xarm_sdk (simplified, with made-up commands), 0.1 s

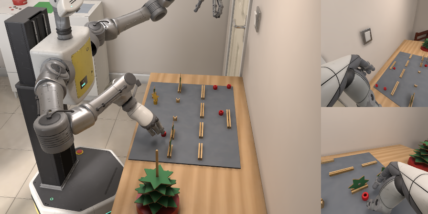R 521 -245 51, 33 37 -87, 74 -67 0, 17, tips 15 27 134, 16 74 135, 7 47 80, -11 44 71. L 639 331 349, -22 -37 -90, -86 52 0, 104, tips 9 10 133, 25 -112 135, 6 -113 135, -11 -113 131. Base. Camera 749 -1334 893, -16 82 -55, 98 19 -1
right.set_servo_cartesian([520.5, -245.4, 51.0, -179.9, -30.0, 48.0])
right.set_gripper_position(137)
right.move_thumb(14.8, 27.4, 134.1)
right.move_index(16.4, 73.6, 135.2)
right.move_middle(7.0, 47.0, 80.0)
right.move_ring(-10.8, 43.8, 70.9)
left.set_servo_cartesian([639.0, 331.4, 349.5, -179.8, -25.2, -121.1])
left.set_gripper_position(850)
left.move_thumb(8.8, 9.9, 133.1)
left.move_index(24.9, -112.5, 134.8)
left.move_middle(6.5, -112.6, 135.3)
left.move_ring(-11.3, -113.2, 131.3)
base.move(0.0, 0.0, 0.0)

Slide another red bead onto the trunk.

right.set_servo_cartesian([520.8, -247.0, 50.2, -179.8, -30.0, 47.8])
right.set_gripper_position(139)
right.move_thumb(15.0, 27.4, 134.2)
right.move_index(16.2, 73.8, 135.2)
right.move_middle(6.9, 46.9, 80.0)
right.move_ring(-10.8, 43.7, 70.7)
